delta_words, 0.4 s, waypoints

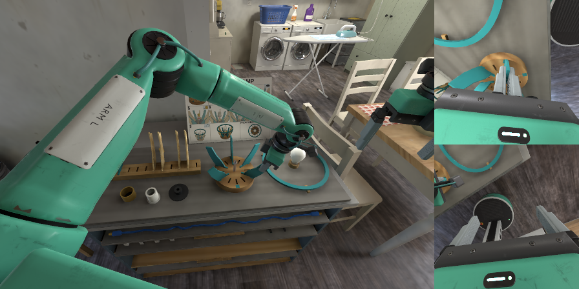R 377 266 279, 0 100 0, 97 0 -24, 110. L 162 485 412, -24 96 11, -42 0 -91, 4. Base. Head 14 42. Camera 604, 0 67 74, 100 0 0

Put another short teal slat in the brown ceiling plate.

R away 1 tipaway 0 L left 1 down 4 tipnear 1 open 13 B500500500
